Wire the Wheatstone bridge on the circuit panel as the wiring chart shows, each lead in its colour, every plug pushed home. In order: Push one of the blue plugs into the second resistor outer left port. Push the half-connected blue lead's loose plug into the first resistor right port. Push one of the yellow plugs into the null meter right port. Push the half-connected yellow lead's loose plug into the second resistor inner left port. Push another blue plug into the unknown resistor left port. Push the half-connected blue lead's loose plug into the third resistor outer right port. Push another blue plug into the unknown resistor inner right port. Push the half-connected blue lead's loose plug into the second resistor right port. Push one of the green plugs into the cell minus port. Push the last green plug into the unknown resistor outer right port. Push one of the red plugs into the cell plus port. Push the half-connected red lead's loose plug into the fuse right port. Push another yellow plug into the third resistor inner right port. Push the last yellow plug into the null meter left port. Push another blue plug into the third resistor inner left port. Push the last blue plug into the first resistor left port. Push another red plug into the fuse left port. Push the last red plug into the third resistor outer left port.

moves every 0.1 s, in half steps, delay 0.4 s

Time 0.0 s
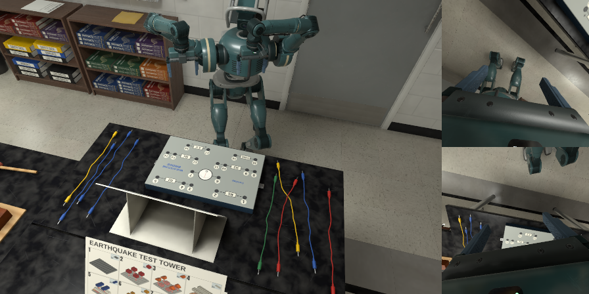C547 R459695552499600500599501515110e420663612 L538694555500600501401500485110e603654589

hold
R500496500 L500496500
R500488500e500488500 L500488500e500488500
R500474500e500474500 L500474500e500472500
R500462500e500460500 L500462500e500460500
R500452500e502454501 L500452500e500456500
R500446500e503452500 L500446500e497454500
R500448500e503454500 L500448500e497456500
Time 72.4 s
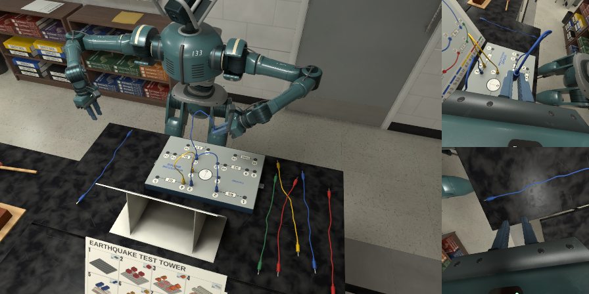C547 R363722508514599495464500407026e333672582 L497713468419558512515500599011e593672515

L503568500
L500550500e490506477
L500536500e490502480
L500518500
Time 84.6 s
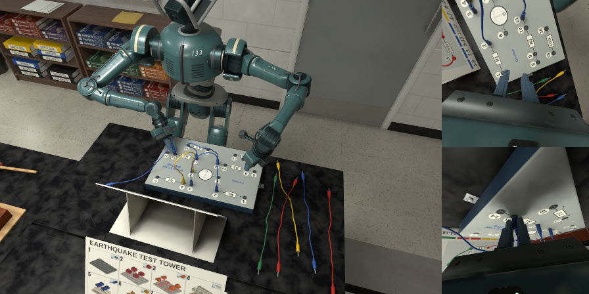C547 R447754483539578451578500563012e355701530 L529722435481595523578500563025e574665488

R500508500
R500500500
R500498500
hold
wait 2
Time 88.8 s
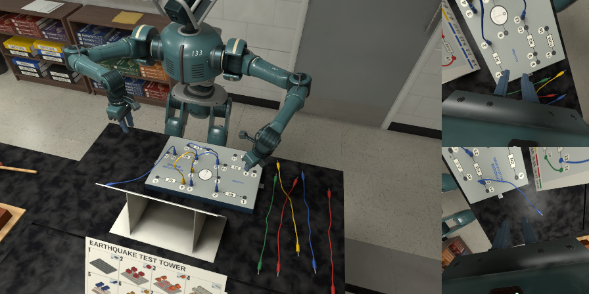C547 R408701464509600496452500412027e356658522 L529722435481595523578500563025e574664488

R476540482483572490500
R479542484480572493500
R481544486481572496500
R482544487480572497500
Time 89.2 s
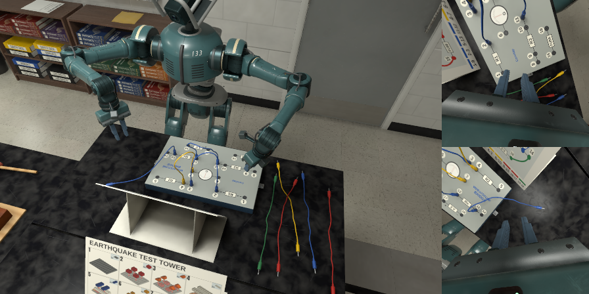C547 R402708459512597480414500449027e349663528 L529722435481595523578500563025e574665488

R484546488480572500500
R486546489480570503500
R487546490481572506500
R487546490481572508500
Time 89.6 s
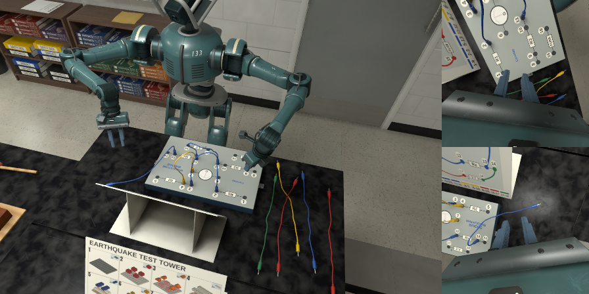C547 R398717456500593462400500499027e347667531 L529722435481595523578500563025e574665487

R487548490483572510500e541520451
R489550492483572512500e555516443
R489550492485574514500e564522441
R486560492486572515500
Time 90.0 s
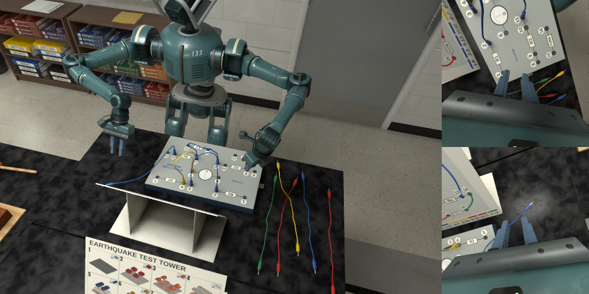C547 R394727454475586456413499549027e351672525 L529722435481595523578500563025e574665488

R483574492491564516500
R482584491494544511500
R482580491496522505500
R486550495499506502500
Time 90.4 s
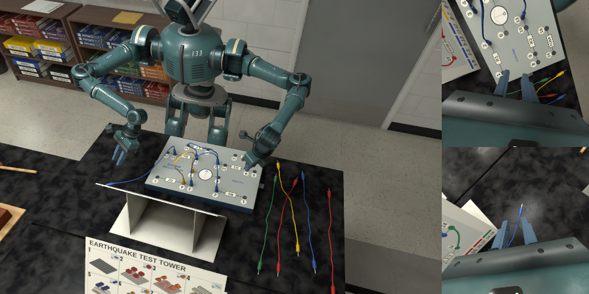C547 R392738452447578468449500586027e364677513 L529722435481595523578500563025e574664488

hold
R501502498
hold
R500500500500500500500
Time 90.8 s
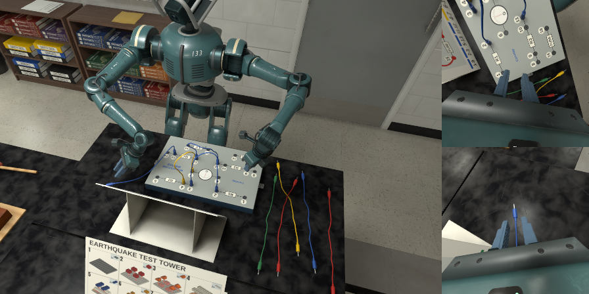C547 R388753450436574479469500595027e372687510 L529722435481595523578500563025e574664488

R498502499
R482520491498492503500
R466542485497486508500
R460546483496486509500
R466540485497488508500
